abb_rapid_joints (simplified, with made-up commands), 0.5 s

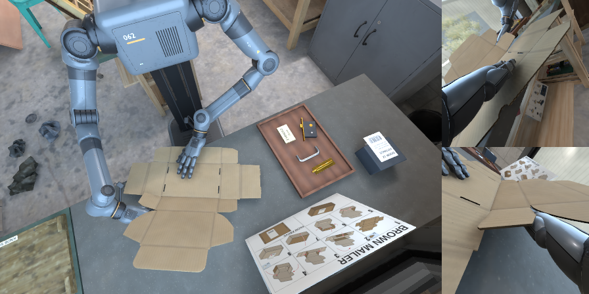R joints 17 34 -13 81 77 -55 -56, 612 -241 798, 17 20 -96, 57 78 27, 28, tips 58 103 74, 33 144 95, 6 152 102, -22 144 97. L joints 24 43 -84 105 -35 -39 81, 411 -24 763, 30 -14 -95, -71 63 -31, 32, tips 58 -103 74, 34 -146 93, 6 -157 96, -22 -146 95. Torso joints 693. Base. Camera 770 68 1690, -38 5 -92, 30 95 -7
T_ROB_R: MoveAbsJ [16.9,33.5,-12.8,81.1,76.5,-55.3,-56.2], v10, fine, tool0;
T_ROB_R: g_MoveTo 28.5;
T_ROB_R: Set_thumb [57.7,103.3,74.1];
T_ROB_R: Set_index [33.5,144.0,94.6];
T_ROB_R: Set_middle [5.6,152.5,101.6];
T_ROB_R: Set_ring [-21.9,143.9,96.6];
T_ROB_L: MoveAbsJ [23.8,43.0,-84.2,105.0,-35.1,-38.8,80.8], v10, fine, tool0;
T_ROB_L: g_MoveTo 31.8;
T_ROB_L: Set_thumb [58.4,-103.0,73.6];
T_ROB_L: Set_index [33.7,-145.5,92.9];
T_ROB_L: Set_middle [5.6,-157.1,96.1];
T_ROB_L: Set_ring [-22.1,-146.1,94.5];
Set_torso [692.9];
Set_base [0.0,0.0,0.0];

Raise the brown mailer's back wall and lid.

T_ROB_R: MoveAbsJ [13.2,36.3,-13.8,92.6,80.0,-63.2,-57.2], v150, fine, tool0;
T_ROB_R: g_MoveTo 27.7;
T_ROB_R: Set_thumb [56.2,104.7,74.2];
T_ROB_R: Set_index [33.5,142.9,96.6];
T_ROB_R: Set_middle [5.6,152.7,101.4];
T_ROB_R: Set_ring [-22.1,143.9,96.6];
T_ROB_L: MoveAbsJ [26.0,42.6,-86.1,104.9,-29.5,-40.0,77.8], v20, fine, tool0;
T_ROB_L: g_MoveTo 12.9;
T_ROB_L: Set_thumb [58.2,-103.4,73.6];
T_ROB_L: Set_index [32.4,-135.1,103.8];
T_ROB_L: Set_middle [5.6,-143.6,111.0];
T_ROB_L: Set_ring [-21.6,-141.0,99.9];
Set_base [-0.1,0.0,0.0];
